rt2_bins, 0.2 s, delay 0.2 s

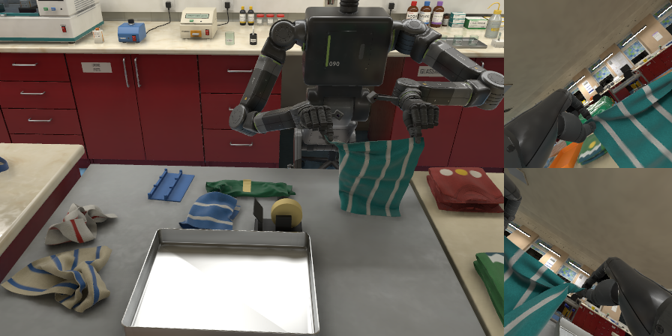R 571 -110 1021, 92 15 -36, 36 6 93, 0, tips 14 43 125, 18 53 126, 7 45 63, -10 43 56, -22 42 51. L 572 118 1021, 76 0 -65, -65 0 -76, 0, tips 16 -40 124, 17 -54 125, 7 -45 63, -10 -43 56, -22 -42 51. Base. Camera 1579 -262 1520, -86 -4 -51, -5 100 0

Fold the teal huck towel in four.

0 114 128 116 128 132 127 255 128 128 128 128 128 128 128 128 128 128 128 128 128 128 128 114 128 116 128 124 128 255 128 128 128 128 128 128 128 128 128 128 128 128 128 128 128 128 128 128
